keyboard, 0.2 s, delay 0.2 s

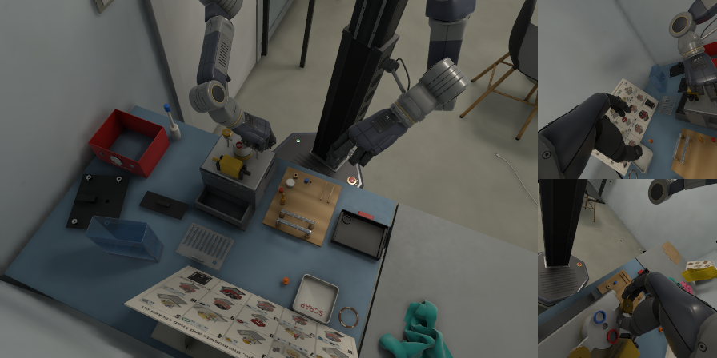R -6 845 578, 0 100 0, 100 0 -3, 29, tips 15 25 124, 23 69 125, 7 69 125, -10 40 66, -21 39 60. L 196 655 417, -23 97 -13, 85 26 45, 64, tips 15 -7 125, 24 -86 126, 7 -86 126, -10 -41 66, -21 -39 59. Base. Camera 1068, 3 88 48, 100 -4 0

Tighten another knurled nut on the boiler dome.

R> d1 r1 q2 x1 L> d1
